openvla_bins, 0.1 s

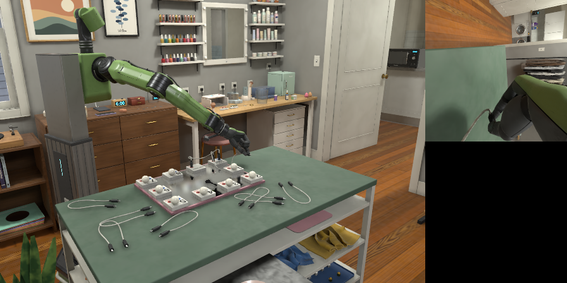R 159 53 1583, 55 78 -29, 65 -18 74, 1, tips 14 35 124, 16 57 125, 7 44 66, -10 42 59. Base. Camera 1415, -2 -96 -29

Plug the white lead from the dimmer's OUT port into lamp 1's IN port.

127 126 126 128 142 126 0 128 129 127 128 128 128 128 128 128 128 128 128 128 128 128
